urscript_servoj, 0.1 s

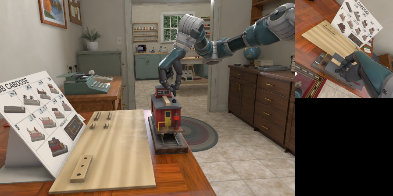R joints 34 67 -25 127 57 -96 55, 445 -272 207, -18 4 -98, 95 -23 -18, 5, tips 15 36 124, 24 57 125, 6 55 125, -10 43 56, -22 42 51. Torso joints 673. Base. Camera 768 464 358, -28 -93 -23, -95 30 -3
servoj([0.5914, 1.1613, -0.4447, 2.2177, 0.9952, -1.6753, 0.9665])
rq_move(243)
set_thumb([0.015, 0.036, 0.124])
set_index([0.024, 0.057, 0.125])
set_middle([0.006, 0.055, 0.125])
set_ring([-0.010, 0.043, 0.056])
set_little([-0.022, 0.042, 0.051])
set_torso([0.673])
set_base([0.000, 0.000, 0.0000])

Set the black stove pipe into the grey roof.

servoj([0.5719, 1.1668, -0.4561, 2.2314, 0.9561, -1.6538, 0.9665])
rq_move(255)
set_thumb([0.015, 0.044, 0.122])
set_index([0.023, 0.052, 0.124])
set_middle([0.006, 0.052, 0.124])
set_ring([-0.011, 0.043, 0.056])
set_little([-0.021, 0.041, 0.051])
